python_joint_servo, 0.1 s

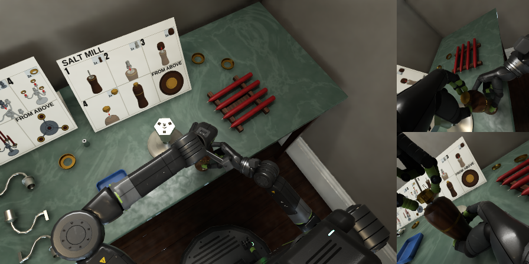R joints -5 10 -12 124 -151 42 -121, 436 -55 62, 32 88 -34, 94 -34 0, 38, tips 15 20 124, 24 72 125, 6 74 125, -10 43 56, -22 42 51. L joints 104 24 -96 107 80 -54 32, 438 -50 177, 1 2 -100, -55 84 1, 30, tips 15 -24 124, 23 -69 125, 7 -70 125, -10 -40 66, -22 -39 59. Torso joints 275. Base. Camera 170 187 1055, 33 -25 -91, -50 -86 6
right.servo_j([-0.083, 0.181, -0.214, 2.165, -2.628, 0.729, -2.119])
right.gripper.move(0.038)
right.move_thumb(0.015, 0.020, 0.124)
right.move_index(0.024, 0.072, 0.125)
right.move_middle(0.006, 0.074, 0.125)
right.move_ring(-0.010, 0.043, 0.056)
right.move_little(-0.022, 0.042, 0.051)
left.servo_j([1.824, 0.416, -1.671, 1.860, 1.402, -0.947, 0.552])
left.gripper.move(0.030)
left.move_thumb(0.015, -0.024, 0.124)
left.move_index(0.023, -0.069, 0.125)
left.move_middle(0.007, -0.070, 0.125)
left.move_ring(-0.010, -0.040, 0.066)
left.move_little(-0.022, -0.039, 0.059)
torso.move(0.275)
base.move(0.000, 0.000, 0.000)

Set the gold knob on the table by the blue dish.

right.servo_j([-0.084, 0.180, -0.214, 2.164, -2.629, 0.727, -2.121])
right.gripper.move(0.023)
right.move_thumb(0.018, 0.055, 0.112)
right.move_index(0.021, 0.053, 0.119)
right.move_middle(0.005, 0.057, 0.120)
right.move_ring(-0.011, 0.042, 0.056)
left.servo_j([1.730, 0.417, -1.577, 1.710, 1.730, -0.961, -0.108])
left.move_thumb(0.015, -0.025, 0.124)
